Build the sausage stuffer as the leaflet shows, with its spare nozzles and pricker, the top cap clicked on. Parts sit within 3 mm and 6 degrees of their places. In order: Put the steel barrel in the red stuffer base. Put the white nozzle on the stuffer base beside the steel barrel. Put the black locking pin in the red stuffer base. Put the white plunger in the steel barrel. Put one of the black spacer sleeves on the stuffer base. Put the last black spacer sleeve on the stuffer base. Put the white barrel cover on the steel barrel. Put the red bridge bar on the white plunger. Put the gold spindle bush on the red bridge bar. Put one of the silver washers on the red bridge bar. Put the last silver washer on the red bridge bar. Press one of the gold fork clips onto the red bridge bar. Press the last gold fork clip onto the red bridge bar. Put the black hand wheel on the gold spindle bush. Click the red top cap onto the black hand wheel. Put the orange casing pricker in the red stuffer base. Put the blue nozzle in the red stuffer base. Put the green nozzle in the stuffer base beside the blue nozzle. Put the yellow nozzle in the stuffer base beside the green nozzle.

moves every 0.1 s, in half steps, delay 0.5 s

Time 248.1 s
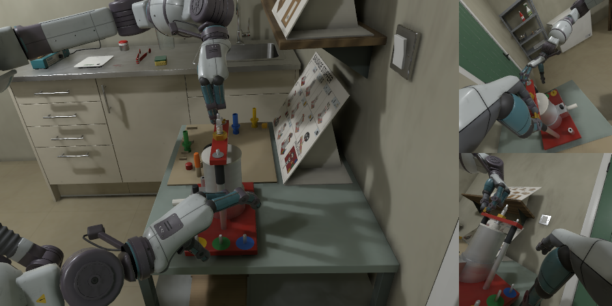C530 R490611370555567549564428526119t521486652i530630654m506630654e347579278 L484581438500600499489501599004t521458653i524424655m509444579e412538549

Lt500501500i500499500
Lt500501500
Lt500506500i499495500m500500501
Lt500510500i498490500m500499504
Lt500512500i498488500m500502508
Lt500512500i498488500m500503510
Lt500510500i499492500m499502509
Lm499500506
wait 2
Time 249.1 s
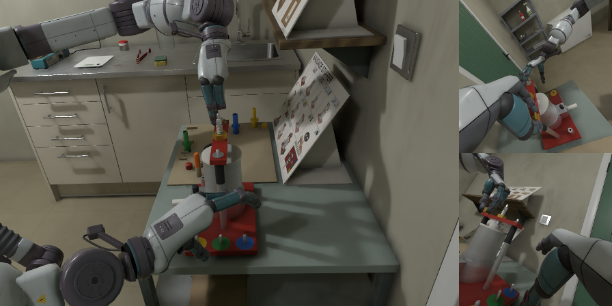C530 R490611370555567549564428526119t521486652i530630654m506630654e347580278 L484581438500600499489501599017t521467653i523416655m509443581e412538549

Lm500500501
hold
hold
hold
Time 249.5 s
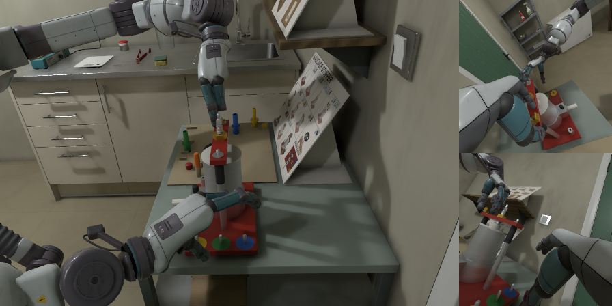C530 R490611370555567549564428526119t521486652i530630654m506630654e347579278 L484581438500600499489501599031t521478653i521406655m508446591e412538549

L500488500500496500500
L500464500500490500500e495468504
L501448502502480499500
L500448500502470501500
L502464499504462501500
L504474499504460501500
L504484501504460501500
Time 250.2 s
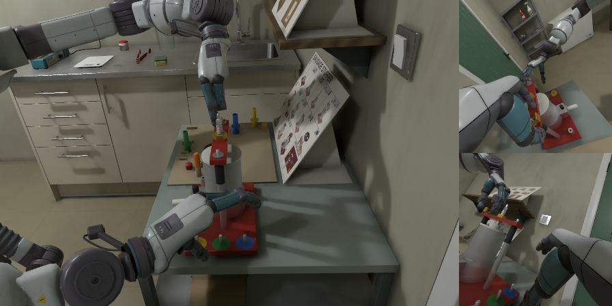C530 R490611370555567549564428526119t521486652i530630654m506630654e347579278 L484578438500600499486501599032t521478653i521405655m508446592e412536550

L504488501502460501500e485456505
L504490501502462501500
L504494499502468501500
L502498499502472501500
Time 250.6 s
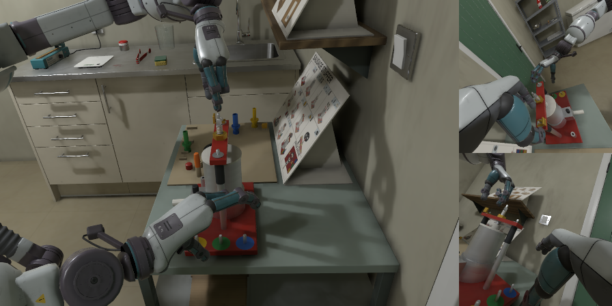C530 R490611370555567549564428526119t521486652i530630654m506630654e347579279 L484570438499600502462498593032t521478653i521405655m508446592e409526551

L504500499502476501500
L504500501502478501500
L502500499502480499500
L502500499502482499500e496478493
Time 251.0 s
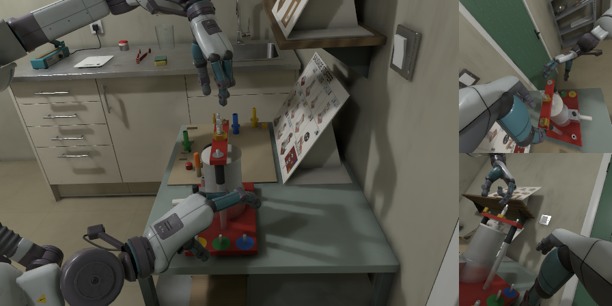C530 R490611370555567549564428526119t521486652i530630654m506630654e347579279 L485568438497600503439495579032t521478653i521405655m508446592e407519551

L502502499502482501500
L504500499501482502500
L504502501501482502500
L502502501501482502500
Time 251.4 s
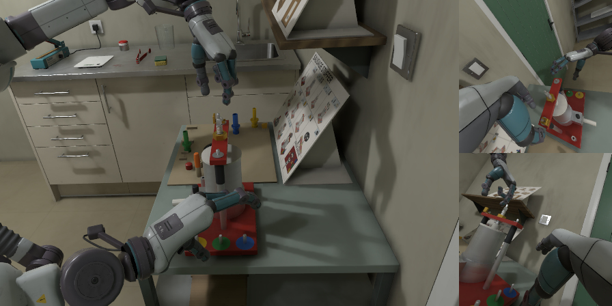C530 R490611370555567549564428526119t521486652i530630654m506630654e347579279 L485568438495600504427494568032t521478653i521405655m508446592e407515549

L502500501502482501500
L502500499502482499500
L501502498502480499500
L502506499501480502500e500482485
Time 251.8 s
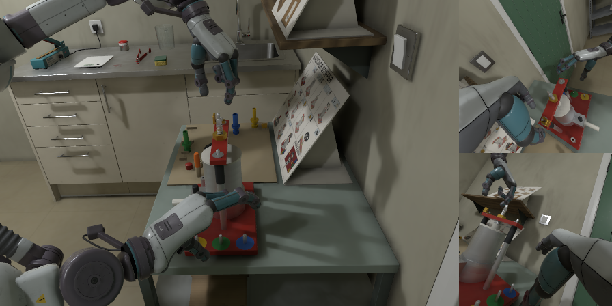C530 R490611370555567549564428526119t521486652i530630654m506630654e347579279 L486568438494600504419492558032t521478653i521405655m508446592e406512548

L502506499501480502500
L504506501501478502500
L502508499502474501500
L502516499503470503500
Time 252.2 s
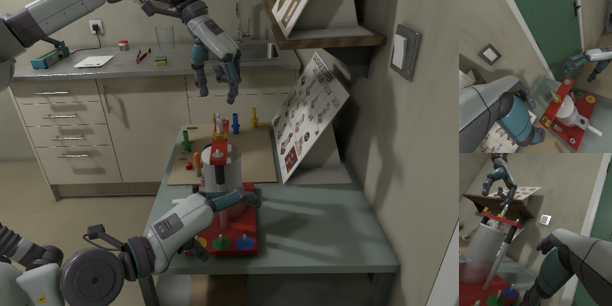C530 R490611370555567549564428526119t521486652i530630654m506630654e347579279 L486568438492600504412491547032t521478653i521405655m508446592e406509546

L501522498501466504500
L504536499501464504500e508490472
L502552499501464504500e512498471
L502558499501474502500e511504480
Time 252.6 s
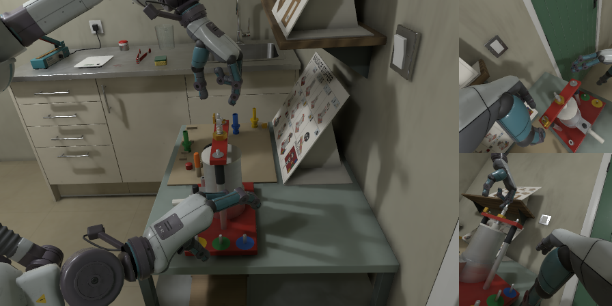C530 R490611370555567549564428526119t521486652i530630654m506630654e347579279 L487570439490599503406489532032t521478653i521405655m508446592e406506543

L500554500
L500536500
L500518500
hold
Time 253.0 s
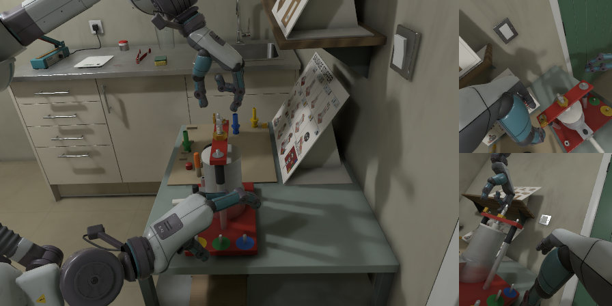C530 R490611370555567549564428526119t521486652i530630654m506630654e347579279 L487577438486599501401486508032t521478653i521405655m508446592e408505538

hold
hold
L500500500500498500500
hold
